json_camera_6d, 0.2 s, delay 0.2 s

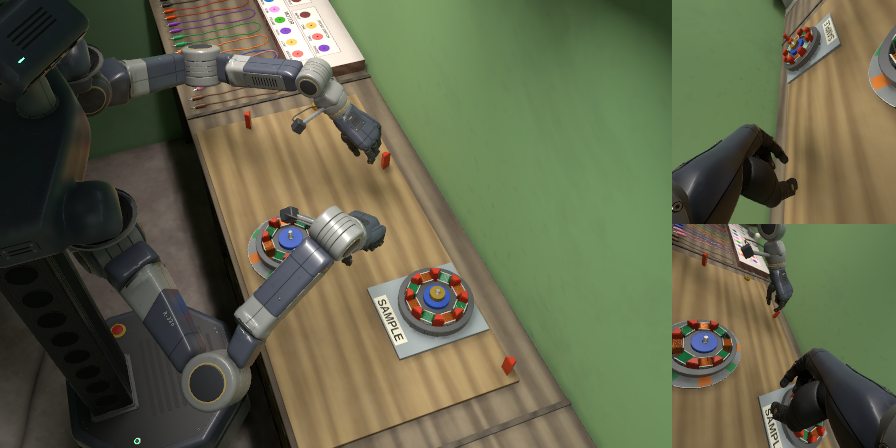R 33 55 1244, -1 61 79, 42 -72 56, 12, tips 15 28 124, 15 67 125, 7 43 74, -10 40 66, -21 39 60. L 65 -162 1530, 17 42 89, -77 -51 39, 12, tips 15 -27 125, 15 -66 126, 6 -43 74, -10 -40 66, -22 -40 59. Base. Camera 2011, 0 -62 -79
{"right": {"position": [0.033, 0.055, 1.244], "rotation": [-0.907, -0.338, 0.252, 0.421, -0.715, 0.558], "gripper": 0.012, "thumb": [0.015, 0.028, 0.124], "index": [0.015, 0.067, 0.125], "middle": [0.007, 0.043, 0.074], "ring": [-0.010, 0.040, 0.066], "little": [-0.021, 0.039, 0.060]}, "left": {"position": [0.065, -0.162, 1.530], "rotation": [-0.616, 0.751, -0.236, -0.769, -0.509, 0.387], "gripper": 0.012, "thumb": [0.015, -0.027, 0.125], "index": [0.015, -0.066, 0.126], "middle": [0.006, -0.043, 0.074], "ring": [-0.010, -0.040, 0.066], "little": [-0.022, -0.040, 0.059]}, "base": [0.000, 0.000, 0.000]}

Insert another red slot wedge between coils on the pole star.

{"right": {"position": [0.033, 0.056, 1.244], "rotation": [-0.907, -0.338, 0.251, 0.421, -0.715, 0.558], "gripper": 0.012, "thumb": [0.015, 0.028, 0.124], "index": [0.015, 0.066, 0.125], "middle": [0.007, 0.043, 0.074], "ring": [-0.010, 0.040, 0.066], "little": [-0.021, 0.039, 0.059]}, "left": {"position": [0.122, -0.196, 1.571], "rotation": [-0.696, 0.706, -0.128, -0.676, -0.586, 0.447], "gripper": 0.013, "thumb": [0.015, -0.027, 0.125], "index": [0.015, -0.067, 0.125], "middle": [0.006, -0.043, 0.073], "ring": [-0.010, -0.040, 0.066], "little": [-0.021, -0.040, 0.058]}, "base": [0.000, 0.000, 0.000]}
